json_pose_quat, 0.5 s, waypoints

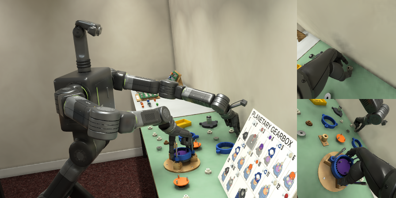R 433 -81 62, 1 0 -100, 61 79 1, 85, tips 15 -4 124, 24 96 125, 6 96 125, -10 43 55, -22 42 51. L 677 223 28, 21 2 -98, -16 -99 -5, 13, tips 15 -27 124, 15 -66 125, 6 -43 75, -10 -40 66, -22 -39 59. Base. Camera 669 -1317 628, -26 93 -24, 96 24 -12
{"right": {"position": [0.433, -0.081, 0.062], "rotation": [0.005, 0.323, 0.946, 0.002], "gripper": 0.085, "thumb": [0.015, -0.004, 0.124], "index": [0.024, 0.096, 0.125], "middle": [0.006, 0.096, 0.125], "ring": [-0.010, 0.043, 0.055], "little": [-0.022, 0.042, 0.051]}, "left": {"position": [0.677, 0.223, 0.028], "rotation": [0.016, -0.991, 0.081, -0.106], "gripper": 0.013, "thumb": [0.015, -0.027, 0.124], "index": [0.015, -0.066, 0.125], "middle": [0.006, -0.043, 0.075], "ring": [-0.010, -0.040, 0.066], "little": [-0.022, -0.039, 0.059]}, "base": [0.000, 0.000, 0.000]}

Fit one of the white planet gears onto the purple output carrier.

{"right": {"position": [0.433, -0.081, 0.083], "gripper": 0.096, "thumb": [0.015, -0.012, 0.123], "index": [0.023, 0.104, 0.125], "middle": [0.006, 0.106, 0.125], "ring": [-0.010, 0.042, 0.061], "little": [-0.022, 0.040, 0.055]}, "left": {"position": [0.677, 0.222, 0.022], "gripper": 0.003, "thumb": [0.015, -0.031, 0.124], "index": [0.016, -0.057, 0.126], "middle": [0.006, -0.043, 0.074]}}
